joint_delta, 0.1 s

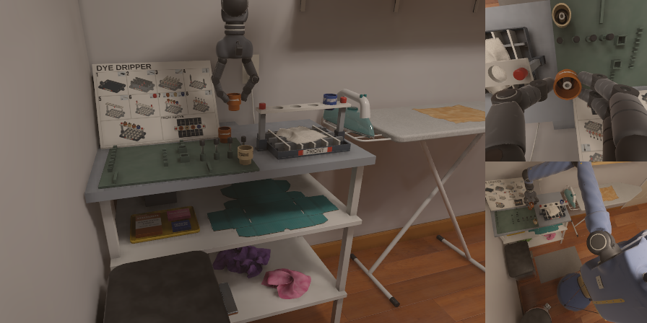R joints 48 110 -85 88 -54 13 88, 260 -1005 190, 1 -2 -100, 97 -25 1, 36, tips 0 -30 177, 15 29 178, -15 29 178. Torso joints 925. Base. Camera 619 -34 402, -34 -86 -39, -93 37 0

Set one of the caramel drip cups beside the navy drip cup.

R516545492530486512558485t500512497i500489497m500490498 B500500500
